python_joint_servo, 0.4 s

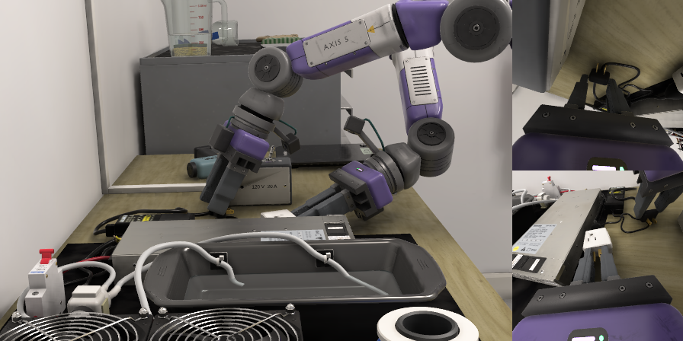R joints 3 75 28 104 11 -62 127, 581 90 775, 87 28 -40, 30 -95 0, 16. L joints -20 85 -16 32 -22 47 50, 719 4 782, 47 9 -88, -34 94 -9, 36. Torso joints 136. Camera 631 1047 1085, 2 -97 -24, -100 -1 -3
right.servo_j([0.057, 1.313, 0.495, 1.823, 0.191, -1.075, 2.215])
right.gripper.move(0.016)
left.servo_j([-0.351, 1.477, -0.287, 0.551, -0.377, 0.816, 0.874])
left.gripper.move(0.036)
torso.move(0.136)

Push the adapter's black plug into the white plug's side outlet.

right.servo_j([0.058, 1.308, 0.496, 1.822, 0.191, -1.051, 2.210])
right.gripper.move(0.000)
left.servo_j([-0.351, 1.477, -0.288, 0.554, -0.377, 0.814, 0.875])
left.gripper.move(0.000)
